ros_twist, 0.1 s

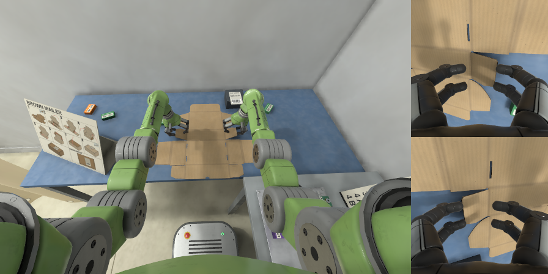R 632 -172 44, 0 26 -97, 1 97 26, 47, tips 18 -34 132, 18 29 130, -18 29 130, -18 -33 131. L 634 125 44, 0 -27 -96, 1 96 -27, 48, tips 19 34 132, 18 -30 130, -18 -30 130, -18 34 132. Base. Head -2 56. Camera 105 -2 775, 56 -2 -83, -3 -100 0

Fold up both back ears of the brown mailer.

right_twist: {linear: {x: 0.002, y: 0.072, z: 0.073}, angular: {x: 0.13, y: -0.03, z: 0.00}}
right_gripper: {position: 0.037}
right_thumb: {thumb_x: 0.000, thumb_y: 0.000, thumb_z: 0.000}
right_index: {index_x: 0.000, index_y: 0.000, index_z: 0.000}
right_middle: {middle_x: 0.000, middle_y: 0.000, middle_z: 0.000}
right_ring: {ring_x: 0.000, ring_y: 0.000, ring_z: 0.000}
left_twist: {linear: {x: -0.002, y: -0.076, z: 0.065}, angular: {x: -0.09, y: -0.02, z: 0.00}}
left_gripper: {position: 0.038}
left_thumb: {thumb_x: 0.000, thumb_y: 0.000, thumb_z: 0.000}
left_index: {index_x: 0.000, index_y: 0.000, index_z: 0.000}
left_middle: {middle_x: 0.000, middle_y: 0.000, middle_z: 0.000}
left_ring: {ring_x: 0.000, ring_y: 0.000, ring_z: 0.000}
cmd_vel: {linear: {x: 0.000, y: 0.000}, angular: {z: 0.00}}
head: {pan: 0.00, tilt: 0.00}
